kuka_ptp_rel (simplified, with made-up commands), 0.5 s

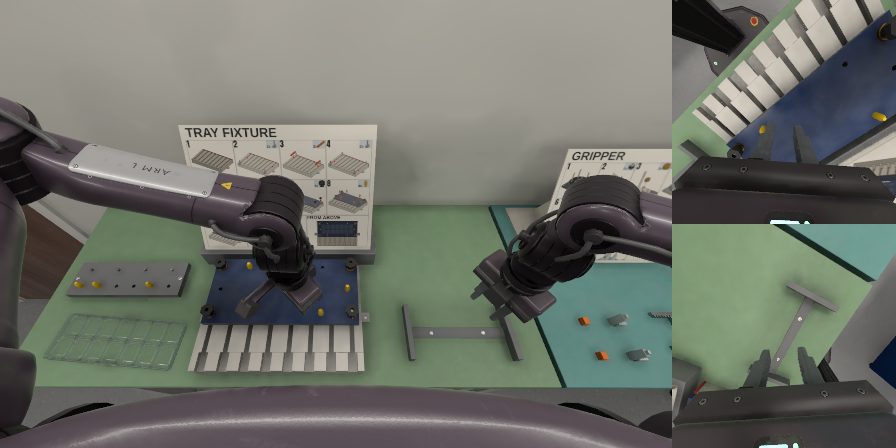R joints 113 79 -127 133 -76 -7 21, 319 -302 135, 0 1 -100, -86 -52 0, 38. L joints 96 28 -111 123 -72 -6 138, 335 76 118, 0 0 -100, 71 71 0, 26. Torso joints 822. Base. Head 0 54. Camera 128 -4 674, 59 0 -81, 0 -100 0

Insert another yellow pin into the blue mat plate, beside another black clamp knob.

R: PTP_REL {A1 -0.13, A2 0.30, A3 -0.14, A4 -0.22, A5 0.19, A6 -0.16, A7 -0.52}
L: PTP_REL {A1 5.92, A2 27.49, A3 -7.89, A4 3.22, A5 1.00, A6 -0.52, A7 -25.09}
SET_torso({t1 1.0})
